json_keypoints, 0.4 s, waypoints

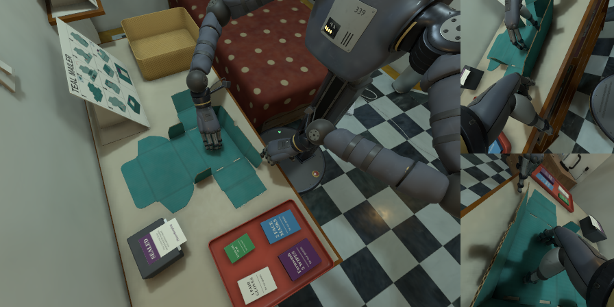R 513 -75 816, 1 1 -100, 17 99 1, 88, tips 15 -5 125, 21 98 126, 5 99 125, -12 99 122, -28 98 106. L 365 137 835, -11 9 -99, -76 63 14, 72, tips 15 12 123, 15 -105 124, 6 -44 75, -10 -40 67, -22 -39 60. Camera 714 338 1513, -27 -39 -88, -85 52 3
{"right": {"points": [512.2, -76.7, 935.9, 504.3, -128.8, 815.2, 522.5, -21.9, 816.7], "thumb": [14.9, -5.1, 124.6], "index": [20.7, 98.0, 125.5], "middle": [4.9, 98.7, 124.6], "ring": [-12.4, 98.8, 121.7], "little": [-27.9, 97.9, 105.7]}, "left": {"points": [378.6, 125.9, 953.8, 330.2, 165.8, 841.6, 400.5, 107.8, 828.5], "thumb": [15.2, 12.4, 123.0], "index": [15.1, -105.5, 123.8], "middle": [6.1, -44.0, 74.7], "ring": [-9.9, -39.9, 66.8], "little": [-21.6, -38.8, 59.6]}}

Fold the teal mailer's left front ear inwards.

{"right": {"points": [511.3, -78.4, 905.9, 503.9, -124.9, 786.1, 518.7, -32.6, 785.8], "thumb": [15.0, 2.0, 125.0], "index": [20.7, 93.6, 125.9], "middle": [4.4, 97.5, 125.1], "ring": [-12.5, 98.6, 121.7], "little": [-28.1, 99.8, 105.1]}, "left": {"points": [384.2, 127.6, 931.8, 335.5, 166.8, 819.5, 406.1, 109.5, 806.5], "thumb": [15.6, 11.8, 122.8], "index": [15.0, -105.4, 123.9], "middle": [6.2, -43.7, 74.9], "ring": [-9.8, -40.0, 66.9], "little": [-21.4, -38.8, 60.2]}}
